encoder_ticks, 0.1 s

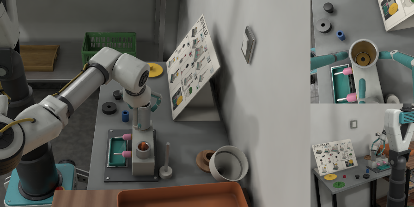R joints 31 63 -48 130 73 -69 98, 450 -170 113, 11 44 -89, 74 -63 -22, 68, tips 0 -40 200, 35 21 200, -35 20 199. Torso joints 481. Camera 397 -1047 897, 9 76 -64, 100 -9 3
2400,2770,1501,3522,2881,1268,3158,68,0,-40,200,35,21,200,-35,20,199,481

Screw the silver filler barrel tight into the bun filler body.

2409,2770,1504,3528,2888,1258,3158,68,0,-40,200,35,20,199,-35,20,199,481
